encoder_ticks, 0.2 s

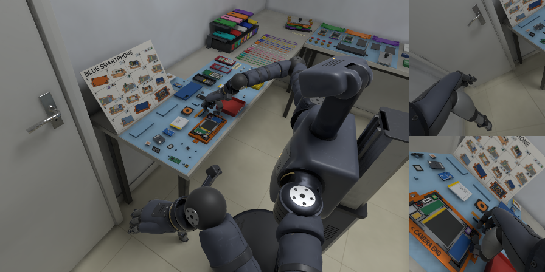R joints 96 76 -99 127 60 -62 57, 484 -285 34, 0 4 -100, 100 5 0, 8, tips 17 31 107, 18 63 108, 6 44 74, -10 41 65, -21 39 59. L joints 86 100 -48 127 96 -87 29, 364 405 219, 0 0 -100, -100 0 0, 96, tips 15 12 123, 21 -106 124, 4 -106 125, -13 -107 122, -28 -104 102. Torso joints 542. Base. Camera 203 635 800, 23 -68 -69, -93 -37 7
3139,2911,922,3489,2736,1347,2697,8,17,31,107,18,63,108,6,44,74,-10,41,65,-21,39,59,3025,3188,1501,3490,3141,1058,2378,96,15,12,123,21,-106,124,4,-106,125,-13,-107,122,-28,-104,102,542,0,0,2048

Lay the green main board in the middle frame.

3136,2885,927,3483,2753,1363,2663,17,17,24,108,17,69,108,6,44,74,-10,40,66,-21,40,59,3024,3188,1500,3489,3141,1059,2377,96,15,12,123,21,-106,124,4,-106,125,-13,-107,122,-28,-104,102,542,0,0,2048
